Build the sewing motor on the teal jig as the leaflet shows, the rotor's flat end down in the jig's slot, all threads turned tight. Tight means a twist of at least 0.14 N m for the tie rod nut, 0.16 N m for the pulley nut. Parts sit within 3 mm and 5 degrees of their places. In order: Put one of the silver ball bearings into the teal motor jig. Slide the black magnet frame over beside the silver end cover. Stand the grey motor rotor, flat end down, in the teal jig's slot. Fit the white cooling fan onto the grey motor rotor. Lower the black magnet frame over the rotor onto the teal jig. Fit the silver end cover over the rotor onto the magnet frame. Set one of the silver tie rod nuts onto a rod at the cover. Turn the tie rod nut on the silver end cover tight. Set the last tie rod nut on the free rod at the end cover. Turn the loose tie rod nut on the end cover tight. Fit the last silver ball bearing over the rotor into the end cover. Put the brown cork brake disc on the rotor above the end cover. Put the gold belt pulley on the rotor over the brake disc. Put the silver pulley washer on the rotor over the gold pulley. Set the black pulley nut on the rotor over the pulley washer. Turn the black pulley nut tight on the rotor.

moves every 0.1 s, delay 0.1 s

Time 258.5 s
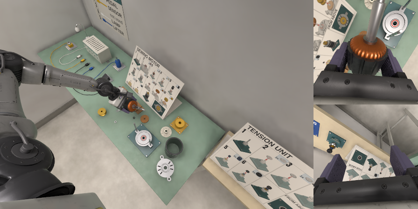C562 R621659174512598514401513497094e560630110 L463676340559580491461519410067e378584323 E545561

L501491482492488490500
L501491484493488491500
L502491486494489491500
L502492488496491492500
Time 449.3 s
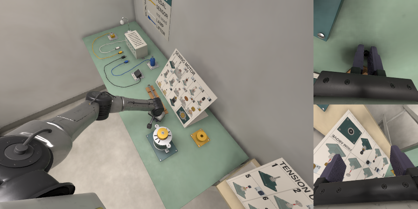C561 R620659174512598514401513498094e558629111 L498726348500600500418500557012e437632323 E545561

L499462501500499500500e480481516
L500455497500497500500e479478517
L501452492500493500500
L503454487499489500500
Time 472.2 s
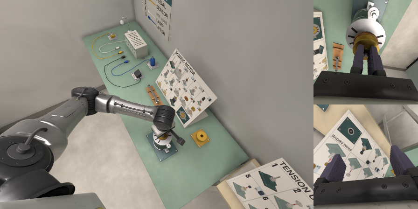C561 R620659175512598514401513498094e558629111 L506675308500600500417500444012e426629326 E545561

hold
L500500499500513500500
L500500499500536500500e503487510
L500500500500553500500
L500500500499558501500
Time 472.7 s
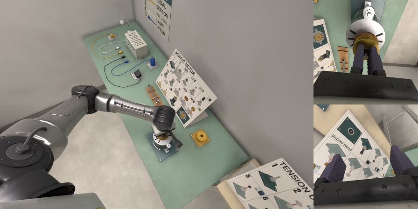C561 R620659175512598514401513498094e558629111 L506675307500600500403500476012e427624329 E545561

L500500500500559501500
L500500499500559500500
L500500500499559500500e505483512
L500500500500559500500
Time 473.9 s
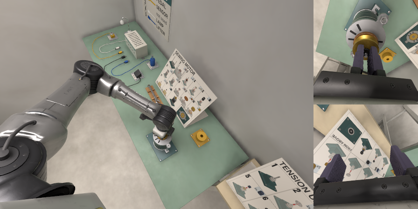C561 R620659175512598514401513498094e558629111 L506675307500600500573500568012e435607340 E545561

L500500500500559500500
L500500500500560500500
L500500500500559500500
L500500500500559500500
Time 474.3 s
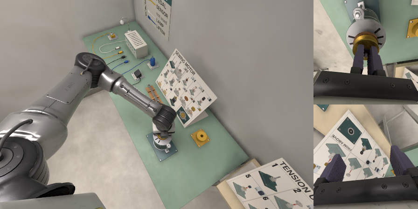C561 R620659175512598514401513498094e558629111 L506675307500600500599500487012e438600343 E545561

L500500500500559500500
L500500500500559500500e511484504
L501500500500559500500
L501500500500559500500
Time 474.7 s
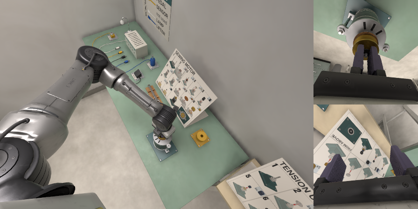C561 R620659175512598514401513498094e558629111 L506675307500600500554500416012e442594344 E545561

L500500500500546500500
L500500500500523500500
hold
hold
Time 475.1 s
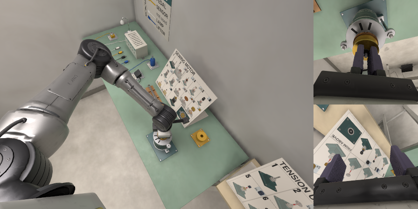C561 R620659175512598514401513498094e558629111 L506675307500600500504500400012e444592345 E545561

L500500500500500500510
L500500500500500500508
hold
hold
hold
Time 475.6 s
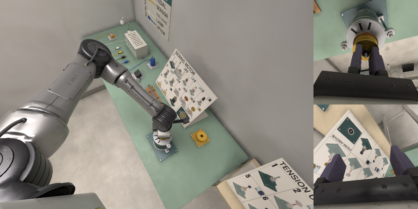C561 R620659175512598514401513498094e558629111 L506675307500600500504500400020e444592345 E545561

hold
L500500500500496500500
L500500500500477500500
L500500500500456500500
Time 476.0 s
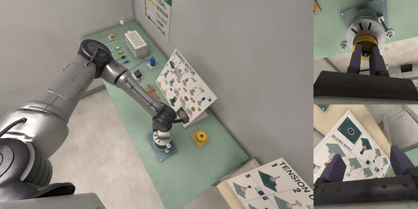C561 R620659175512598514401513498094e558629111 L506675307500600500517500402020e443593345 E545561

L500500500500445500500
L500500500500444500500
L500500500500444500500e493511497
L500500500500444500500
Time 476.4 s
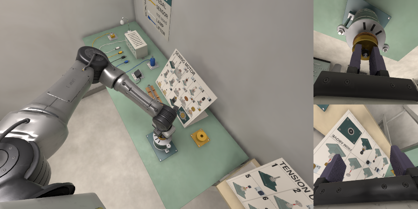C561 R620659175512598514401513498094e558629111 L506675307500600500584500446020e440598343 E545561

L500500500500443500500
L500501500500444500500
L500501500501444500500
L500500500501444500500
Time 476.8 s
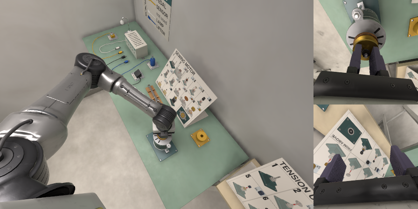C561 R620659175512598514401513498094e558629111 L506675307500600500597500526020e436604341 E545561

L500500500500444500500e493510496
L499500500500443500500
L500500500500444500500
L500500500500444500500
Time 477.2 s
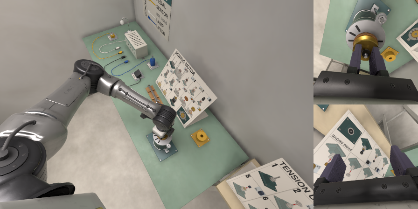C561 R620659175512598514401513498094e558629111 L506675307500600500545500589020e433609339 E545561

L500500500500444500500
L500500500500444500500e495511494
L500500500500444500500
L500500500501444500500
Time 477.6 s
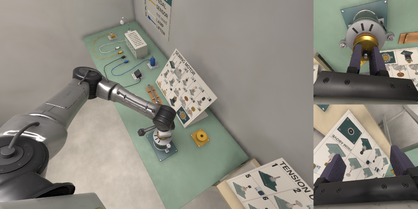C561 R620659175512598514401513498094e558629111 L506675308500600500464500593020e431615336 E545561

L500501500501444500500
L500500499500447500480
L500500500500467500500
L500500500500488500500
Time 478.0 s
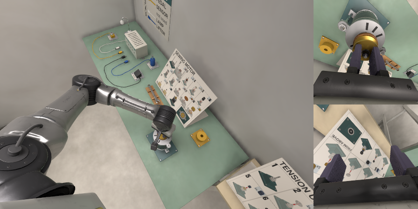C561 R620659175512598514401513498094e558629111 L506675307499600500412500548016e429620332 E545561

hold
hold
hold
L500500501500504500500
L500500501500523500500e502491506
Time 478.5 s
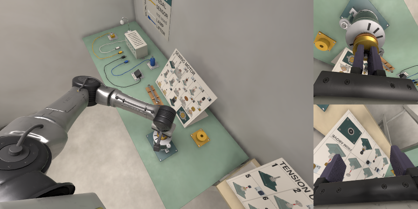C561 R620659175512598514401513498094e558629111 L506675307500600500412500547012e429620332 E545561

L500500500500543500500
L500500500500552500500
L500500500500553500500
L500500500500553500500
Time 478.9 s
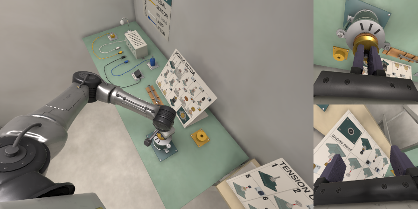C561 R620659175512598514401513498094e558629111 L506675307500600500456500590012e431615336 E545561

L500500500500554500500e506485509
L500500500500555500500
L500500500499554500500
L500500500500554500500
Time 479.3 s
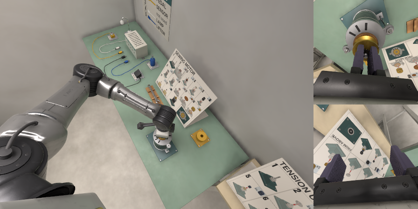C561 R620659175512598514401513498094e558629111 L506675307500600500534500594012e433609339 E545561

L500500500500554500500
L500500500500554500500
L500500499500553500500e508486506
L500500499500554500500
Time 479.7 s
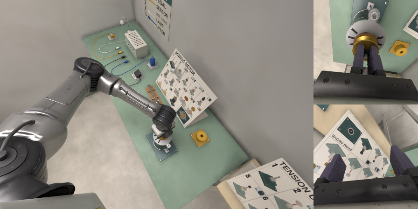C561 R620659175512598514401513498094e558629111 L506675308500600500591500541012e436604341 E545561

L500500500500554500500
L500500500500554500500
L500500499500554501500
L500500499500554501500
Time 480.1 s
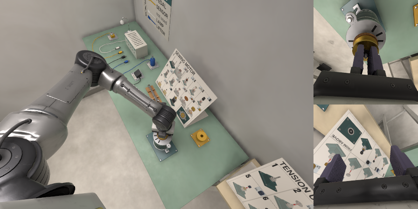C561 R620659175512598514401513498094e558629111 L506675308500600500593500462012e439599343 E545561

L500500500500554500500e509485504
L500500500500554500500
L500500500500554500500
L499500499500555500500
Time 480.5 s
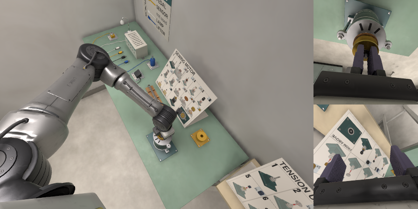C561 R620659175512598514401513498094e558629111 L506676308500600500538500407012e443593345 E545561

L500500499499551500500
L500500499500533500500
hold
L500500499500502500500
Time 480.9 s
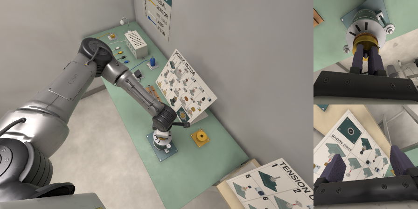C561 R620659175512598514401513498094e558629111 L506676308500600500480500402014e445590345 E545561

hold
L500500500499500500510
hold
hold
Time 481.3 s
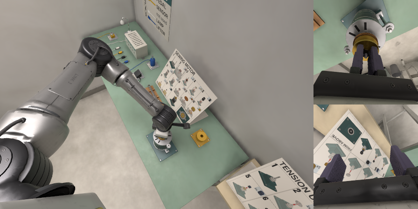C561 R620659175512598514401513498094e558629111 L506676308500600500479500402014e445590345 E545561

hold
hold
hold
L500499500
L500493500
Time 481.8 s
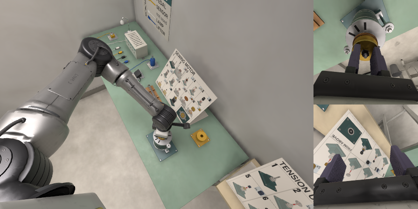C561 R620659175512598514401513498094e558629111 L506676308500600499479499402024e445590345 E545561

L500486500500500500536
L500481500
L500477500
L501468500
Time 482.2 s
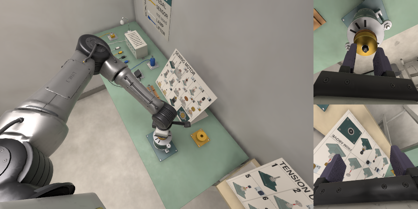C561 R620659175512598514401513498094e558629111 L506669307500600499479499402046e443586346 E545561

L500461500
L500457501
L500459500e495475503
L500475500e499483501
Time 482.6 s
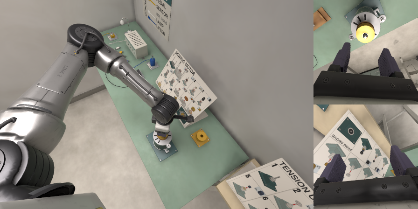C561 R620659175512598514401513498094e558629111 L506652308500600499479500402060e441576348 E545561

L500492500
hold
hold
hold
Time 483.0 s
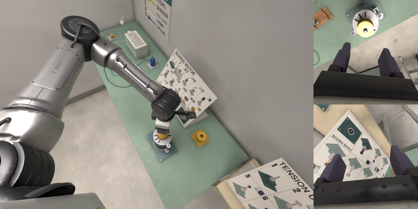C561 R620659175512598514401513498094e558629111 L506648307500600499479499402060e441575348 E545561

hold
hold
hold
hold
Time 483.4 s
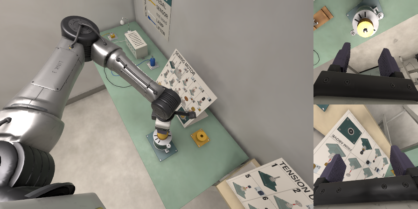C561 R620659175512598514401513498094e558629111 L506648307500600499479499402060e441575348 E545561

hold
hold
hold
hold
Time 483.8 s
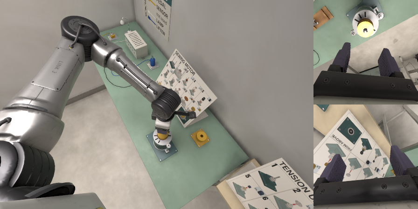C561 R620659175512598514401513498094e558629111 L506648307500600499479499402060e441575348 E545561

done
